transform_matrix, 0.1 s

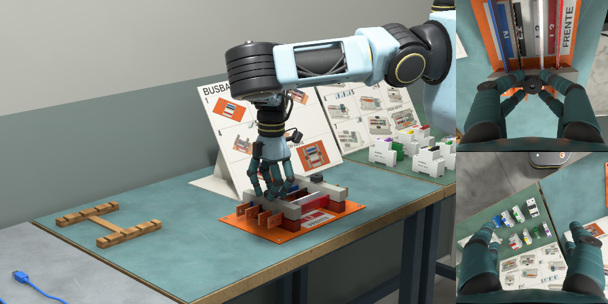R 519 -178 1139, 0 0 -100, 0 100 0, 112, tips 19 -66 131, 19 66 131, -19 66 131, -19 -66 131. L 347 367 927, -1 -1 -100, -95 -32 1, 21, tips 19 19 131, 19 -19 131, -19 -18 131, -19 19 131. Base. Camera -1103 994 1511, 90 -32 -30, -34 -94 0
right matrix: -1.000 0.000 -0.002 0.519 0.000 1.000 -0.001 -0.178 0.002 -0.001 -1.000 1.139; gripper: 0.112; thumb: 0.019 -0.066 0.131; index: 0.019 0.066 0.131; middle: -0.019 0.066 0.131; ring: -0.019 -0.066 0.131
left matrix: 0.324 -0.946 -0.007 0.347 -0.946 -0.324 -0.006 0.367 0.003 0.009 -1.000 0.927; gripper: 0.021; thumb: 0.019 0.019 0.131; index: 0.019 -0.019 0.131; middle: -0.019 -0.018 0.131; ring: -0.019 0.019 0.131
base: 0.000 0.000 0.000

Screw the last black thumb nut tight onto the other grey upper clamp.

left matrix: 0.836 -0.549 -0.003 0.347 -0.549 -0.836 -0.001 0.367 -0.002 0.002 -1.000 0.927; gripper: 0.022; thumb: 0.019 0.020 0.131; index: 0.019 -0.019 0.132; middle: -0.019 -0.019 0.131
